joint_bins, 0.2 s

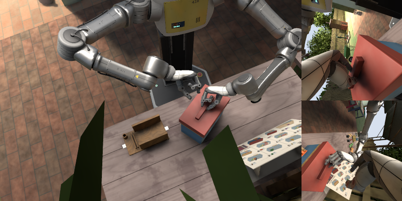R joints 102 76 -108 125 -59 10 97, 524 -83 379, 66 24 -71, -34 94 0, 17, tips 15 27 134, 16 74 135, 7 46 80, -11 44 71. L joints 51 46 -62 98 -65 47 61, 530 -15 214, 42 -57 -71, 77 63 -5, 6, tips 16 -35 134, 17 -66 135, 7 -48 68, -11 -47 60. Torso joints 811. Base. Camera 1015 -276 1405, -45 0 -90, 22 97 -11

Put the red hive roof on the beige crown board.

127 128 128 128 128 128 127 42 128 128 128 128 128 128 128 128 128 128 128 128 129 126 128 126 128 129 127 0 128 128 128 128 128 128 128 128 128 128 128 128 128 128 128 128
